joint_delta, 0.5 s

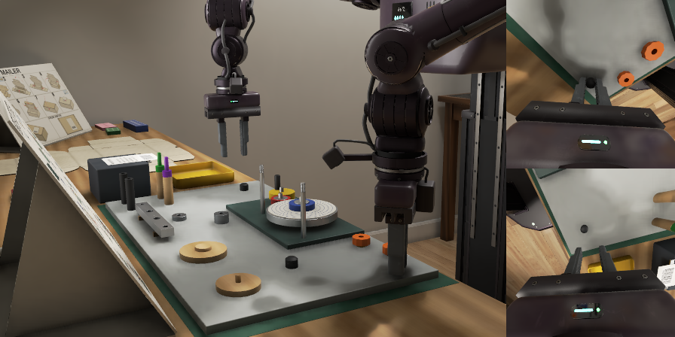R joints 109 60 -124 120 -70 -1 68, 394 -261 94, 0 0 -100, 98 -18 0, 32. L joints 97 62 -125 116 -63 -9 96, 378 277 28, 0 0 -100, -70 -71 0, 18. Torso joints 695. Base. Camera 862 902 342, -39 -89 -23, -91 41 -3

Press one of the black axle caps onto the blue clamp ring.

R500500500500500500499500 L514487519519472512536482 B500500500
